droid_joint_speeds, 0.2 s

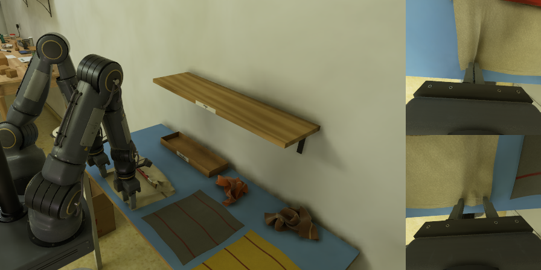R joints -36 39 -20 132 -24 17 43, 317 -109 13, 3 0 -100, 0 -100 0, 44. L joints -40 39 -20 137 -69 10 91, 319 105 14, 18 0 -98, 0 -100 0, 2. Torso joints 523. Base. Camera -74 -911 784, 60 64 -48, 75 -66 6

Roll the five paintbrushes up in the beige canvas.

[-0.08, 0.02, -0.04, 0.01, 0.00, -0.03, 0.06, 0.68, 0.01, 0.00, 0.01, 0.00, 0.00, 0.00, 0.00, 1.00, 0.000, 0.000, 0.000, 0.00]
